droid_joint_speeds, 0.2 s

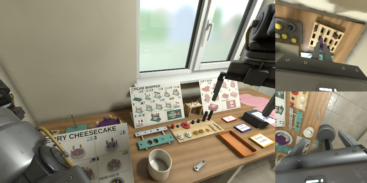R joints 151 -13 -144 73 -28 74 -170, 526 1 1168, 0 0 -100, 0 -100 0, 110. L joints 17 130 -92 91 -20 37 -140, 35 788 902, 0 0 -100, 59 80 0, 11. Torso joints 634. Base. Camera 119 59 1357, 68 57 -47, 64 -77 0

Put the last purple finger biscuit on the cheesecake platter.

[0.01, 0.00, 0.01, 0.01, 0.00, 0.00, 0.01, 0.00, -0.11, 0.20, 0.55, 0.60, -0.25, -0.32, 0.75, 0.91, 0.000, 0.000, 0.000, 0.00]
